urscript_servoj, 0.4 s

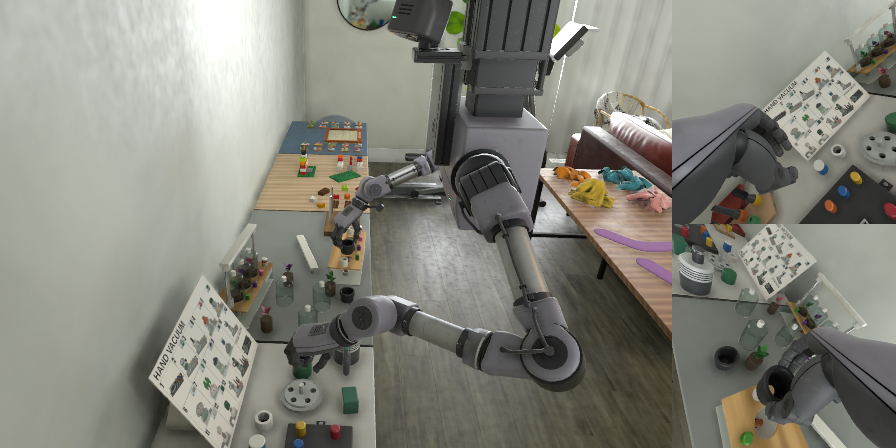R joints -32 59 109 69 -35 -29, 334 -442 173, 0 0 -100, 82 57 0, 49, tips 15 13 124, 23 77 125, 5 77 125, -12 42 57, -28 39 52. L joints -31 59 134 25 -43 32, 399 349 322, 16 -5 -99, -95 25 -17, 23, tips 15 -28 124, 22 -66 125, 5 -66 125, -11 -40 66, -27 -38 60. Torso joints 688. Base. Camera 310 1169 1092, 4 -89 -46, -100 -5 1
servoj([-0.5637, 1.0268, 1.9090, 1.2033, -0.6023, -0.5028]) # right
rq_move(125) # right
set_thumb([0.015, 0.013, 0.124]) # right
set_index([0.023, 0.077, 0.125]) # right
set_middle([0.005, 0.077, 0.125]) # right
set_ring([-0.012, 0.042, 0.057]) # right
set_little([-0.028, 0.039, 0.052]) # right
servoj([-0.5383, 1.0359, 2.3304, 0.4371, -0.7583, 0.5618]) # left
rq_move(193) # left
set_thumb([0.015, -0.028, 0.124]) # left
set_index([0.022, -0.066, 0.125]) # left
set_middle([0.005, -0.066, 0.125]) # left
set_ring([-0.011, -0.040, 0.066]) # left
set_little([-0.027, -0.038, 0.060]) # left
set_torso([0.688])
set_base([0.000, 0.000, 0.0000])

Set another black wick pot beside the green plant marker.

servoj([-0.4175, 0.9410, 1.6504, 1.4250, -0.6955, -0.8619]) # right
rq_move(165) # right
set_thumb([0.016, 0.027, 0.122]) # right
set_index([0.022, 0.071, 0.124]) # right
set_middle([0.005, 0.070, 0.123]) # right
set_ring([-0.012, 0.042, 0.056]) # right
set_little([-0.027, 0.039, 0.052]) # right
servoj([-0.5357, 1.0300, 2.3317, 0.4369, -0.7641, 0.5564]) # left
rq_move(192) # left
set_index([0.022, -0.065, 0.125]) # left
set_base([0.000, 0.000, 0.0001])
